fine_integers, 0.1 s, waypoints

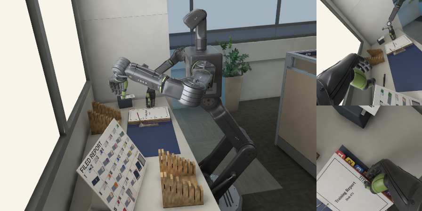R 370 -400 50, 1 82 -57, 22 -56 -80, 15, tips 15 33 124, 21 60 125, 4 65 127, -12 61 122, -27 62 109. L 442 273 392, 9 -23 -97, -34 91 -25, 29, tips 15 -25 124, 21 -69 125, 4 -69 125, -12 -70 122, -27 -72 109. Base. Camera 244 1375 775, 3 -92 -38, -100 0 -7
36979,-40032,4965,-21699,-2395,-1375,1503,1472,3268,12390,2130,6045,12539,399,6496,12710,-1223,6089,12153,-2730,6248,10932,44192,27279,39176,-5404,30229,-3816,2928,1482,-2475,12447,2098,-6899,12541,406,-6906,12522,-1241,-6961,12167,-2726,-7158,10927,0,0,0

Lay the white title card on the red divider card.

36979,-41032,6965,-21439,-2495,-1413,2868,1472,2468,12490,2130,6845,12539,404,7067,12682,-1223,6989,12153,-2729,7148,10932,44113,27222,39246,-5403,30223,-3827,2891,1520,-2386,12441,2094,-6812,12557,409,-6942,12525,-1244,-7030,12173,-2719,-7142,10926,-15,-22,4
